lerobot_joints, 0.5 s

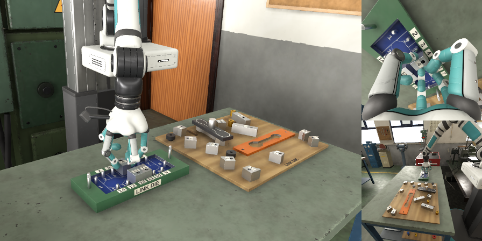R joints 30 40 102 -3 39 -118, 522 -275 47, -2 -2 -100, -1 100 -2, 17, tips 0 -25 146, 26 -8 108, 6 10 146, -8 10 146, -25 -9 108. Torso joints 742. Base. Camera 1150 -684 457, -68 64 -36, 67 74 6
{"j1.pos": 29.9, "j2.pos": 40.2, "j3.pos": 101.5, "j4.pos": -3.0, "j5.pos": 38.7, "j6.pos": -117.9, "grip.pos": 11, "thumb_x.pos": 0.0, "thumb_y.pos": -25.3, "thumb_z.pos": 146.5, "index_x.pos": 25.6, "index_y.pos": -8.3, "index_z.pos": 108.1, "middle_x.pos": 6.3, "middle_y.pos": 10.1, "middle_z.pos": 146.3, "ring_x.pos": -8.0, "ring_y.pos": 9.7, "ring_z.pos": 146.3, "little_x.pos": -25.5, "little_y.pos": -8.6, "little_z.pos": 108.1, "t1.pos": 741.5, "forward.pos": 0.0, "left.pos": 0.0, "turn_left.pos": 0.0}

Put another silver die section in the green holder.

{"j1.pos": 29.9, "j2.pos": 40.6, "j3.pos": 101.5, "j4.pos": -3.0, "j5.pos": 38.2, "j6.pos": -117.8, "grip.pos": 17, "thumb_x.pos": 0.0, "thumb_y.pos": -29.3, "thumb_z.pos": 146.5, "index_x.pos": 25.6, "index_y.pos": -8.2, "index_z.pos": 108.5, "middle_x.pos": 11.4, "middle_y.pos": 16.0, "middle_z.pos": 146.3, "ring_x.pos": -12.9, "ring_y.pos": 15.6, "ring_z.pos": 146.2, "little_x.pos": -25.5, "little_y.pos": -8.5, "little_z.pos": 108.4, "t1.pos": 741.6, "forward.pos": -0.2, "left.pos": 0.1, "turn_left.pos": 0.0}
